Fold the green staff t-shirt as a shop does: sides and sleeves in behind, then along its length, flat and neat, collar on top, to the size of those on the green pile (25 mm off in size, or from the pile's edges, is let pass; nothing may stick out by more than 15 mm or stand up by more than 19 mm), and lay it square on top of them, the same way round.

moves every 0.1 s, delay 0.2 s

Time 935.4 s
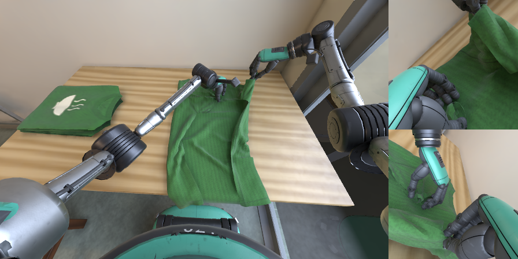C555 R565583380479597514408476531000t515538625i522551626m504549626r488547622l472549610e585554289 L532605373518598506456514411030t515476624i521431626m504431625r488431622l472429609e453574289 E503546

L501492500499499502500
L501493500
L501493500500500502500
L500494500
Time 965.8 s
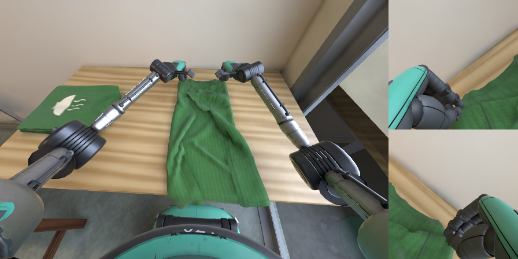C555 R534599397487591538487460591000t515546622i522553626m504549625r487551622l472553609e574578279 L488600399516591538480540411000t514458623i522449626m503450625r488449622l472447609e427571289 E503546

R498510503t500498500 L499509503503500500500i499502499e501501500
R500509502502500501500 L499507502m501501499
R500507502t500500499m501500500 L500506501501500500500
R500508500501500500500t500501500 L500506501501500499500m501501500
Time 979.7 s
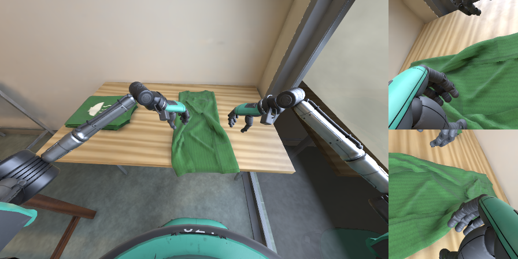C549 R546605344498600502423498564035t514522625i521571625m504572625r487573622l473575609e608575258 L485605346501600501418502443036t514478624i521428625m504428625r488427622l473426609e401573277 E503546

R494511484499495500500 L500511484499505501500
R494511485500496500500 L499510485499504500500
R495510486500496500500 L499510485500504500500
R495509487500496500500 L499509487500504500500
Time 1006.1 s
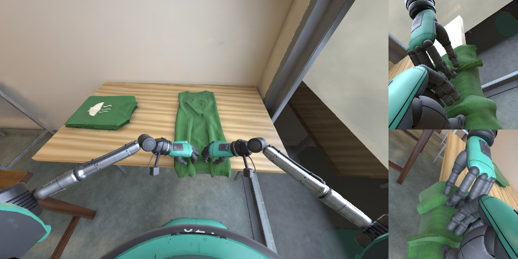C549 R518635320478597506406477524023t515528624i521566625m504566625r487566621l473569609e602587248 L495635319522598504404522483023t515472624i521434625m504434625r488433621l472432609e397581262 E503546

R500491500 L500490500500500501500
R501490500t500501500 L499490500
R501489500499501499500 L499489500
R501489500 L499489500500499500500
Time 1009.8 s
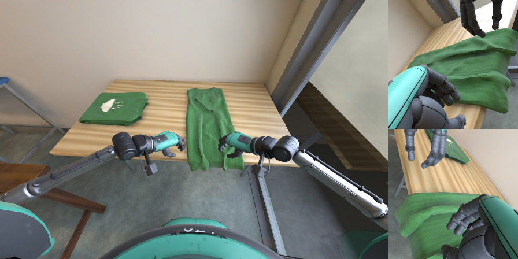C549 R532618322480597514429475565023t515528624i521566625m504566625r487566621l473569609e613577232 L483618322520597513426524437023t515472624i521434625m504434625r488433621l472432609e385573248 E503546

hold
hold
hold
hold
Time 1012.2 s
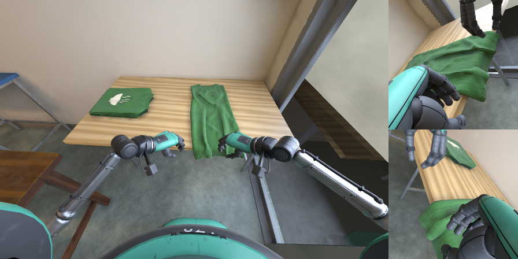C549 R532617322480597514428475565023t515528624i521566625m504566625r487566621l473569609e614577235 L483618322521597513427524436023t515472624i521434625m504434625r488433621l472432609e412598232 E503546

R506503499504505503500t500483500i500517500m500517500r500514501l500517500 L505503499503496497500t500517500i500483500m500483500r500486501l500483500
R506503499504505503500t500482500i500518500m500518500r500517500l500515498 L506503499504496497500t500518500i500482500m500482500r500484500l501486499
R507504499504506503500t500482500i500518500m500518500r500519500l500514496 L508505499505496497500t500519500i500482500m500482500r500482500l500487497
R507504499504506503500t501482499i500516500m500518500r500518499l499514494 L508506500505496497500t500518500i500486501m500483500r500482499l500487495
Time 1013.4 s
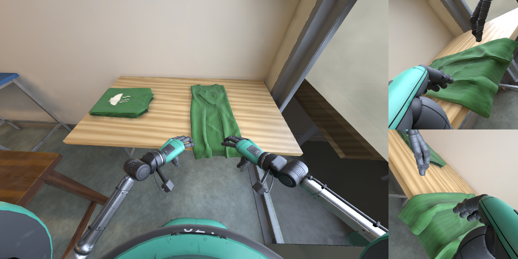C549 R540622322473588538450453573096t515490624i521603625m504604626r487604622l472603603e611579216 L492624323530589535444546431096t515510624i521396625m504397626r488395622l472397603e425601215 E503546

R508507500508507503500 L510509500507495495500
R507508500508507503500 L509509501508495495500
R507508501508507504500 L510509501508495496500
R506509501508506504500 L510509501508495495500
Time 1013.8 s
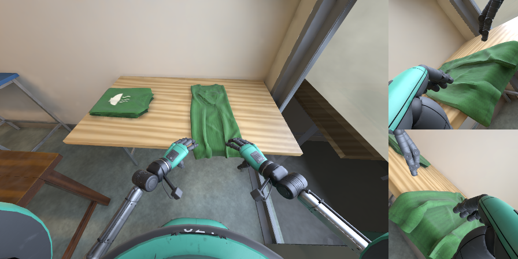C549 R544625323473582550461443572096t515490624i521603625m504604626r487604622l472603603e604584207 L496627323533582546453557432096t515510624i521396625m504397626r488395622l472397603e430601210 E503546

R506509501509506503500 L510510501508495495500
R505509501509506503500 L510511501508495495500
R504509501509506504500 L510511502508496495500
R504510502509506504500 L511512502509496495500
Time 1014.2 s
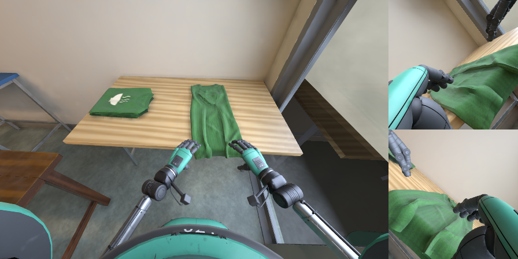C549 R546628323474574562471433568096t515490624i521603625m504604626r487604622l472603603e597587202 L500630324534574558462567436096t515510624i521396625m504397626r488395622l472397603e433601209 E503546

R504511502509506503500 L511513502509496496500
R504511502510505503500 L512513502509496496500
R504511502510505503500 L511513503509496495500
R503512503510505503500 L510513504509496495500
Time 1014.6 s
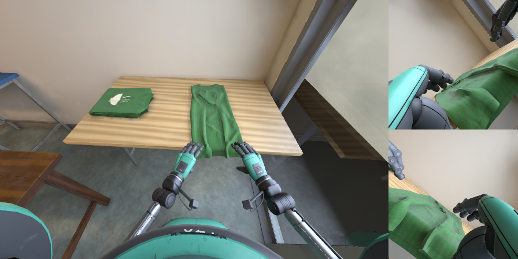C549 R548632324476564573480423561096t515490624i521603625m504604626r487604622l472603603e592591201 L504635325535564568470577443096t515510624i521396625m504397626r488395622l472397603e435602212 E503546

R503511504509504503500 L509512504509496496500
R502510505509504502500 L509511504508497496500
R503510505508503502500 L507510505508498497500e505504519
R502509505507502502500 L505509506507499497500e502504521
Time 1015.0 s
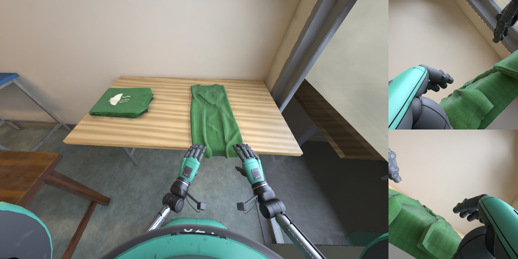C549 R550636326478552582487415551096t515490624i521603625m504604626r487604622l472603603e587595204 L508640327535552578479585452096t515510624i521396625m504397626r488395622l472397603e439604218 E503546

R502507506507501502500 L502507507507499497500e501503521
R501506507507501501500 L501506508506499497500e500503522
R502505510506500501500 L500505511506500498500e500502524
R502505512505500501500 L499505514505500498500e502502524
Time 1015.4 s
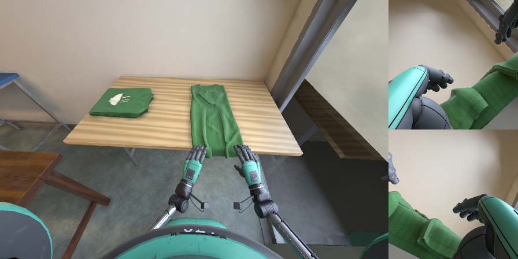C549 R551639329479542588490409541096t515490624i521603625m504604626r487604622l472603603e584598209 L510643330535542584484591461096t515510624i521396625m504397626r488395622l472397603e439606227 E503546

R502503514505500501500 L499504516504500498500
R501503514504500501500 L500503515503500499500
R501501514 L500501515502500499500
R500500513 L501499513
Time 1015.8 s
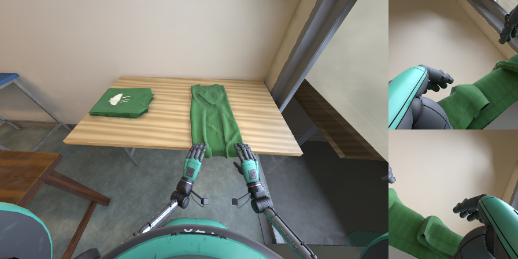C549 R551641334479535591492406534096t515490624i521603625m504604626r487604622l472603603e582600217 L510645336536535586486594468096t515510624i521396625m504397626r488395622l472397603e441606235 E503546

R500499512 L501499512
R500500512 L501499511
R501500511 L500500511
R501499511 L500499510
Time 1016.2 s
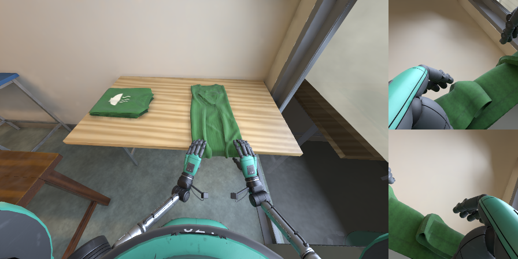C549 R551641339478534592492406533096t515490624i521603625m504604626r487604622l472603603e581601221 L511645341537534587487594469096t515510624i521396625m504397626r488395622l472397603e443606240 E503546

R501500509 L500499509
R500499508 L500499507
L500499504
L500499501
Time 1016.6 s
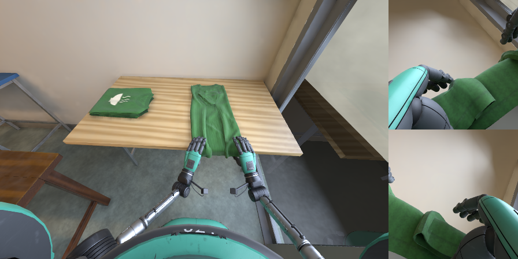C549 R552641343478534592492406533096t515490624i521603625m504604626r487604622l472603603e581602225 L511644345537534587487594469096t515510624i521396625m504397626r488395622l472397603e444606243 E503546

hold
hold
hold
hold
R500498500 L500497500
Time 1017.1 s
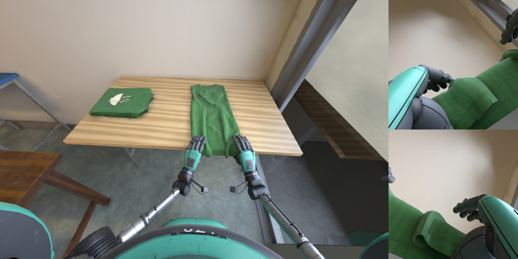C549 R552640344478534592492406533096t515490624i521603625m504604626r487604622l472603603e581602225 L511644346537534587487594469096t515510624i521396625m504397626r488395622l472397603e444606243 E503546

R500495500 L500494499
R500492499 L500491499
R500491498 L500490498
R500492497 L500488497
R500491497 L500488495
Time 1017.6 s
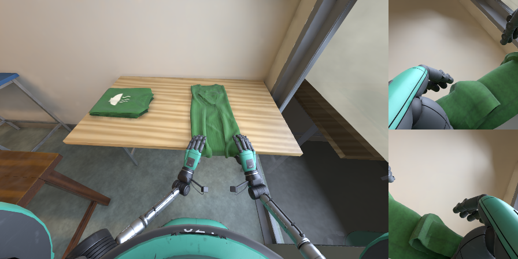C549 R552638344479534591492406533096t515490624i521603625m504604626r487604622l472603603e582601223 L511642345537534587487594469096t515510624i521396625m504397626r488395622l472397603e442606241 E503546

R499491494 L500488494
R499492492 L500489493
R499492491 L500489491
R500492490 L499490489
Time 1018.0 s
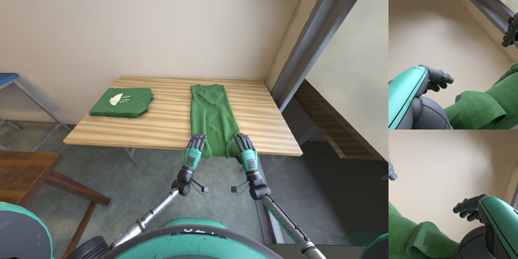C549 R551635342478534591492406533096t515489624i521603625m504604626r487604622l472603603e583601219 L511637343536534587487594468096t515510624i521396625m504397626r488395622l472397603e440606237 E503546

R500492491 L499490489
R500493493 L499490490
R499492495499500500500 L500489492499500501500
R499491497498500500500 L500490492
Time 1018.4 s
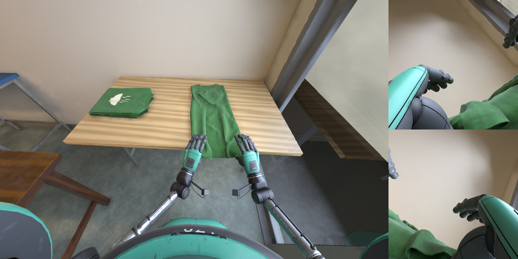C549 R551632338479534591492406533096t515490624i521603625m504604626r487604622l472603603e584599215 L510633339536534587487594468096t515510624i521396625m504397626r488395622l472397603e438606231 E503546

R499491497498500499500 L501490493498500501500
R500492498498500499500 L501492494498500501500
R500493499498500499500 L501493496498500501500
R500495500498500500500 L500494497498500500500
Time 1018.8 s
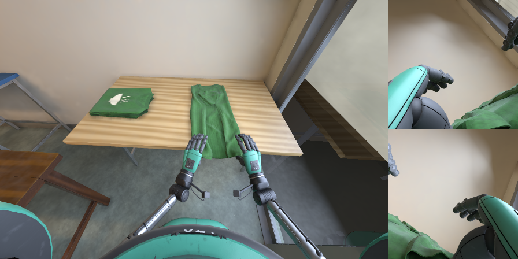C549 R551629337479537591491407536096t515490624i521603625m504604626r487604622l472603603e585598212 L510629336536537586486593466096t515510624i521396625m504397626r488395622l472397603e438605226 E503546

R500497500 L500496498
R500498500499500500500
hold
hold
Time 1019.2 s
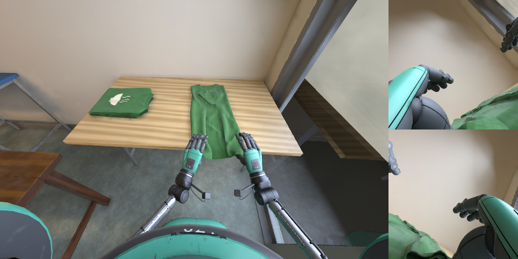C549 R551627337479539590491408538096t515490624i521603625m504604626r487604622l472603603e585598211 L510627335536539585485592464096t515510624i521396625m504397626r488395622l472397603e438605224 E503546

R500500500
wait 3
Le496500503
Le489500509
L500499501e482499516
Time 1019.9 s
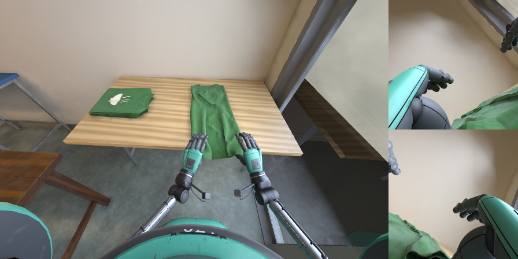C549 R551627336479539590491408538096t515490624i521603625m504604626r487604622l472603603e585598211 L510627335536539585485592464096t515510624i521396625m504397626r488395622l472397603e437605225 E503546

Le479498520
Le478497523
Le478495525
Le479494527
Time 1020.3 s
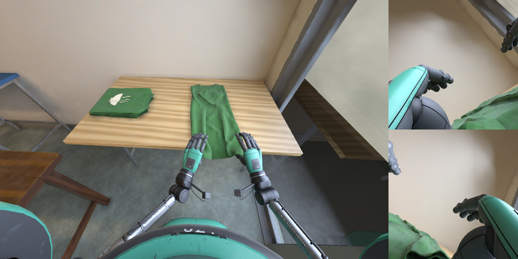C549 R551627336479539590491408538096t515490624i521603625m504604626r487604622l472603603e585598211 L511627335536539585485592464096t515510624i521396625m504397626r488395622l472397603e429605232 E503546

L499499501e481492529
Le482491531
Le484489532
R500500498t500505501i500492501m500495500r500495500l501498501 L500500499t500492501i500507501m500505500r500505500l500502501e489491525
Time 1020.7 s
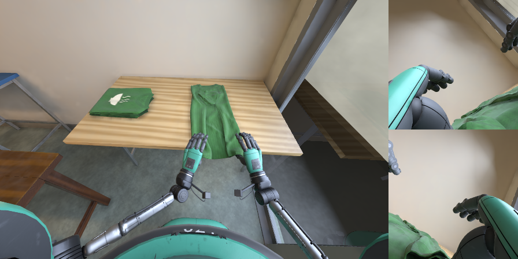C549 R551627336479539590491408538096t515490624i521603625m504604626r487604622l472603603e585598211 L511627335536539585485592464096t515510624i521396625m504397626r488395622l472397603e421602244 E503546

R500500496501501500500t500510501i500486501m500489500r500489500l501493503 L499500496501500500500t500486501i500513501m500510500r500511500l501507504e495495512
R500500493502501500500t500513500i500487500m500489499r500489500l501493504 L500500493501499500500i500512500m500511499r500511500e498499501
R500500492t499511500i500490500m500489500r500489500l500494503 L500500492502499500500t500496500i500503500m500504500r500504500e500501497
R500501491502500501500t499509500i500496500m500495500r500495500l500494503 L500500492t500498500i500502500m500505500r500504500l500502501
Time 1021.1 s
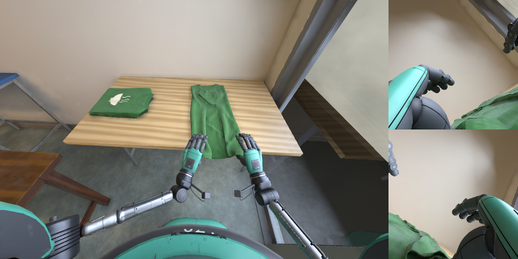C549 R551627335480538590491408537082t516497625i521593626m504596625r487597622l473599605e585598210 L510627334536538585485592465080t515500625i521406626m504404626r488403622l472401605e418599250 E503546

R500501491502501501500i500497500m500495500r500495500l500493503 L499502491502499499500t500494500i500502500m500502500r500507500l500506502
R499502490502501501500t500503500i500499500m500499500r500494500l500491502 L499502491502499499500t500499500i500500499r500501500l500501500
R499501490502501500500t501511500i500494500m500497500r500494500l500493501 L499502491503499499500t500497500i500500499m500501500r500504500l500504502
R500502490503501500500t500499500i500499500m500499500r500498500l500498500 L500502491t500502500r500499500l500500501
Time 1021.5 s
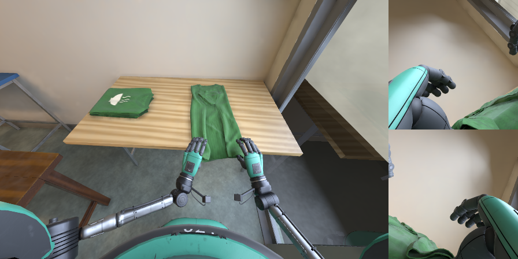C549 R551627332480536591492407535064t515508625i521586626m504588625r487588622l473591609e584597207 L510628331535536587487593467069t515494625i521410626m504409625r488411622l473407608e419600248 E503546

R500502491503501501500t500508500i500494500m500496500r500496500l500497500 L500503491503500499500i500501500
R500503491503501501500t500495500i500503500m500499500r500502500l500503500 L499504492503499499500
R500503492503501501500m500499500 L499505493503499498500
R500504494503500500500 L499505495503500499500
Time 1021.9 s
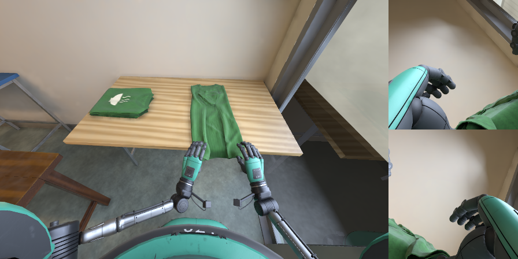C549 R551628328481532593494405532055t515513625i521582626m504586625r487583622l473585609e583597205 L510629327534532588488595470070t515495625i521410625m504410625r488410622l473409609e419600247 E503546

R500504496503500500500 L499505497503500499500
R500505497504500501500 L499506499503500499500
R500507497504500501500 L500508500504500498500
R501509498504500501500 L499510500504500498500
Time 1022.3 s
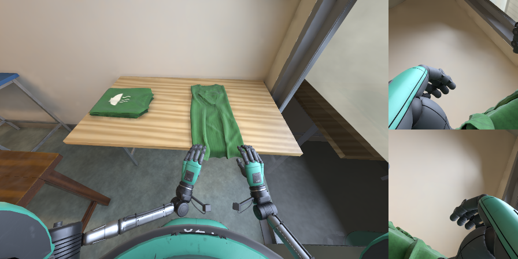C549 R551630326482528594494404527062t515508625i521585626m504585625r487586622l473588609e582597206 L509631325534528590490596474070t515495625i521410625m504410625r488410622l473410609e421601247 E503546

R501510499504500501500 L499512500504500498500
R501512499505500501500 L499513500504500499500
R500514499505500501500 L499514501504500499500
R500513499505500501500 L499515500504500499500
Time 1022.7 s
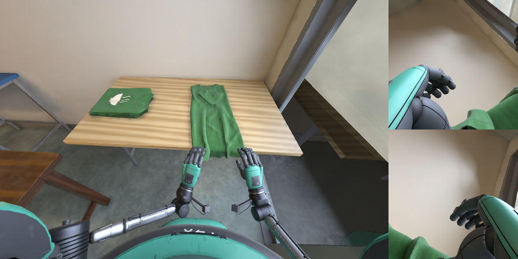C549 R551633325481522596496402521062t515508625i521586626m504585625r487586622l473588609e580599209 L509635325535521591493598480070t515495625i521410625m504410625r488410622l473410609e426602249 E503546

R501512500504500501500 L499515500504500498500e517502509
R501512500503500500500 L499513500504500498500e517501511
R500511500503500500500 L500510501504500499500e516500510
R500508501503500501500 L500509502503499499500e516500507
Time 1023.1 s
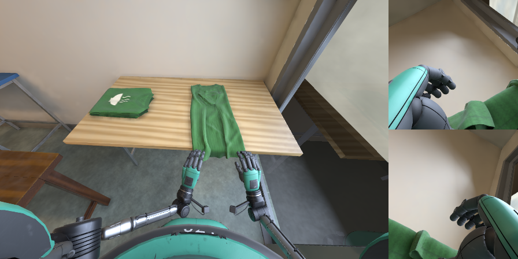C549 R552638325481515597497401515062t515508625i521586626m504585625r487586622l473588609e578602215 L509640325536515592495599486070t515495625i521410625m504410625r488410622l473410609e433603252 E503546

R500507503503500501500 L500508505502499499500
R501506506503500500500 L500507507502500499500
R501506509503500500500 L500506510502500499500
R501504508 L500505509502500500500
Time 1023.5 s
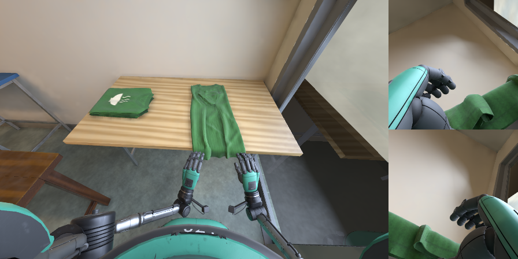C549 R552642325481510598498401510062t515508625i521586626m504585625r487586622l473588609e575603220 L509644327535510593497599490070t515495625i521410625m504410625r488410622l473410609e440603255 E503546

R500502505 L500502505501500500500
hold
L500500499
hold
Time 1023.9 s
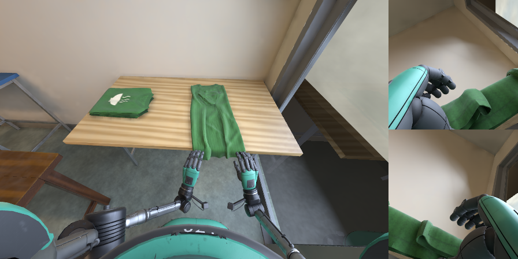C549 R552643328481508598498400508062t515508625i521586626m504585625r487586622l473588609e574604224 L509645329536508593497600493070t515495625i521410625m504410625r488410622l473410609e444603256 E503546

hold
R500501501t500499500i500501500m500501500r500501500l500501500 L500501501t500505500i500496500m500496500r500496500l499495498
R500502502501500500500 L500503503
R500503503 L500503504501500500500
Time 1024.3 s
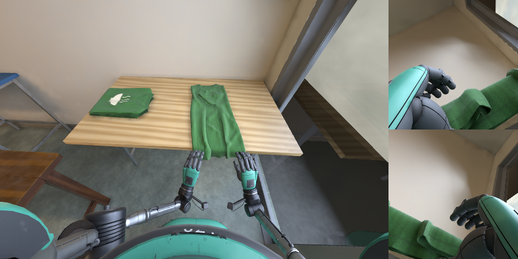C549 R552643328481508598498400508062t515508625i521586626m504585625r487586622l473588609e574604224 L509646329536508593497600493071t515496625i521410625m504410625r488410622l473410609e444603256 E503546

R500503505 L500503504l500497499
R500503506 L500503505
R501503506 L500502506
R501501507 L500501508
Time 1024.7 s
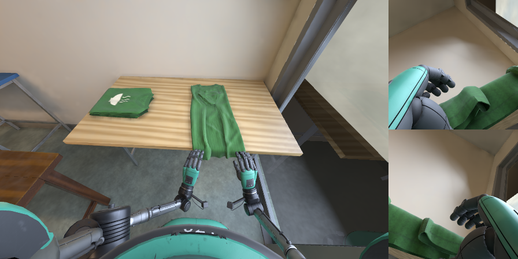C549 R552644330481507598498400507063t515508625i521586626m504586625r487587622l473589609e572604228 L509647331536507593497600494079t515500625i521406625m504406625r488406622l472406608e448602257 E503546

R501501507 L501501508
R500501508500500501500 L501501509
R500501508 L501500508
R500500508500500500500 L500500509
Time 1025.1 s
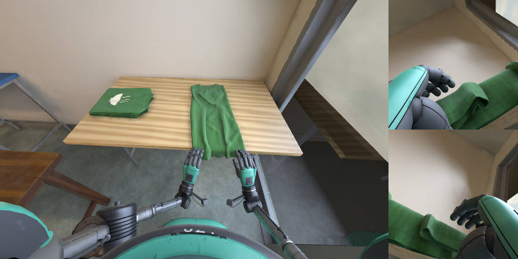C549 R552645332481507598498400507063t515507625i521586626m504586625r487587622l473589609e571605231 L509648334536507593497600494079t515500625i521406625m504406625r488406622l472405607e453602259 E503546

R500499508 L500500509
R501499508 L500500508
R501500507 L501500507
R500499507 L501499507e523493505
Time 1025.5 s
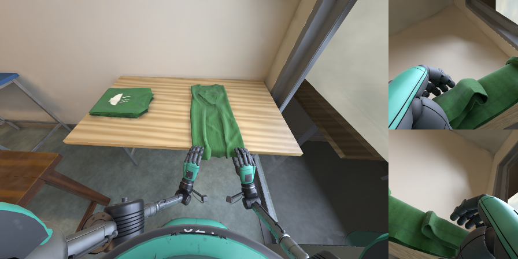C549 R552645336481507598498400507064t515507625i521586626m504586625r487587622l473589609e571605234 L509648338536507593497600494079t515500625i521406625m504406625r488406622l472405607e458600261 E503546

R500499506 L500498506e521493504
R501500505 L500498504e509496503
R501499504 L500498504e496501502
R500497502 L500497503e486504501
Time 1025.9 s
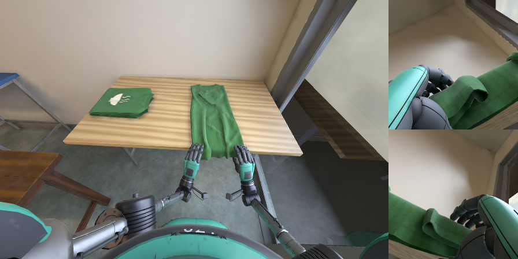C549 R552645338481507598498400507064t515507625i521586626m504586625r487587622l473589609e570604237 L509648340536507593497600494079t515500625i521406625m504406625r488406622l472405607e465598263 E503546

R500496500 L500497502e480506500
R500495499 L500495501
R500494500 L500494500
R500495500 L499495499
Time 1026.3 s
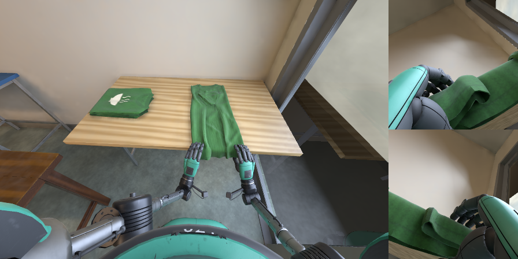C549 R553644339481507598498400507064t515507625i521586626m504586625r487587622l473589609e571604236 L509646341536507593497600494079t515500625i521406625m504406625r488406622l472405607e458599263 E503546

hold
L500499500
hold
hold
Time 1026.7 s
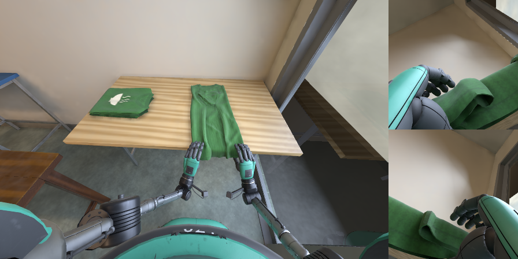C549 R553643339481507598498400507064t515507625i521586626m504586625r487587622l473589609e571604235 L509645341536507593497600493079t515500625i521406625m504406625r488406622l472405607e453600262 E503546

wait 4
Li500496500m500486499r500489499l499490495
Li501484497m500482498r499482496l499492496
Li501484496m500482497r499483496l498492496
Li501485496m500487498r499488497l498492495
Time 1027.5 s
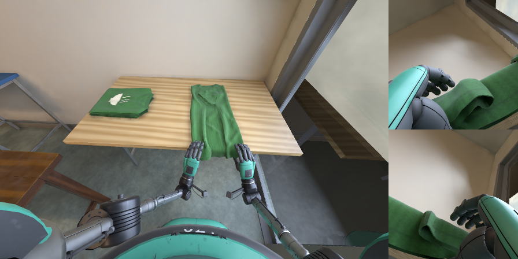C549 R553643339481507598498400507064t515507625i521586626m504586625r487587622l473589609e571604235 L509645341536507593497600494088t515500625i521401625m504395625r488396621l472398604e453600262 E503546

Li501490496m500491499r499492498l497492494
Li501492496m500493499r499494498
Li500495497m500494499r499495498
hold
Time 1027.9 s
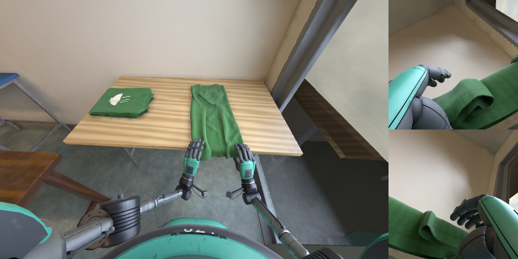C549 R553643339481507598498400507064t515507625i521586626m504586625r487587622l473589609e571604235 L509645341536507593497600494096t515500625i522386620m504381623r486383617l469391599e453600262 E503546

Li500495497r500498500
hold
hold
hold
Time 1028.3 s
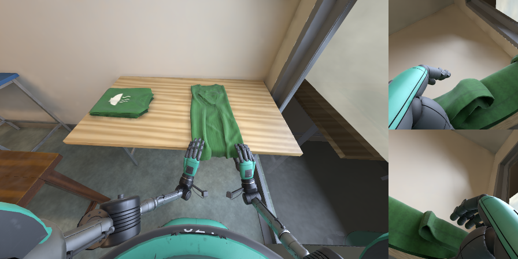C549 R553643339481507598498400507064t515507625i521586626m504586625r487587622l473589609e571604235 L509645341536507593497600494096t515501625i522384620m504376622r486379616l469392600e453600262 E503546

hold
Ri500503501m500516500r500513500l500511495
Ri501518497m500518499r500518498l500509497
Ri501518497m500518499r500518497l499508497
Ri501518496m500517497r499516496l498507496
Ri501511497m500514498r499511497l497509495
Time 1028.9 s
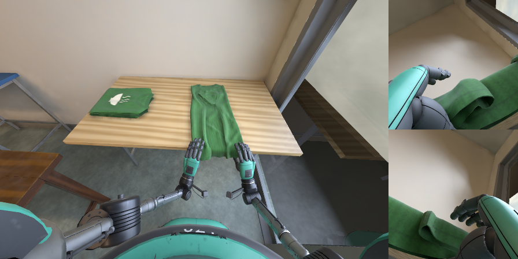C549 R553643339481507598498400507076t515507625i521597625m504601625r487601621l473597606e571604235 L509645341536507593497600494096t515501625i522384620m504376622r486379616l469392600e453600262 E503546

Ri501509497m500511498r499508498l498507496
Ri501508497m500508499r500506499l498506496
Rm500507499r500505499l498506496
Ri500505497r500505499l498506496
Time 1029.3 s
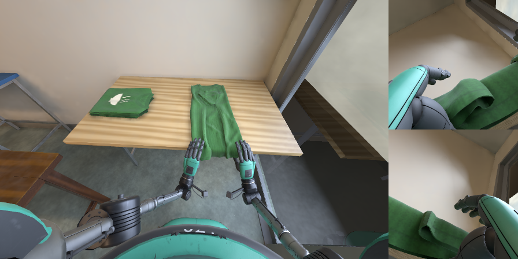C549 R553643339481507598498400507093t515507625i523613621m504618623r486615617l471604603e571604235 L509645341536507593497600494096t515501625i522384620m504376622r486379616l469391600e453600262 E503546

Ri500504498
Rl499505496
hold
hold
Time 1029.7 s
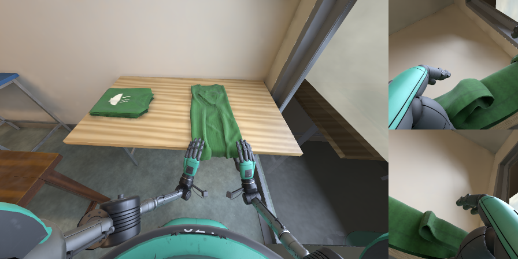C549 R553643339481507598498400507096t515507625i523620617m504624622r486621616l469608600e571604235 L509645341536507593497600494096t515501625i522384620m504376622r486379616l469391599e453600262 E503546

R500501500 L500501500
R500506500e499506500 L501506499e504508494
R499514499e496515498 L501514499500500499500e503519488
R500521499e496523495 L500522498e500529485
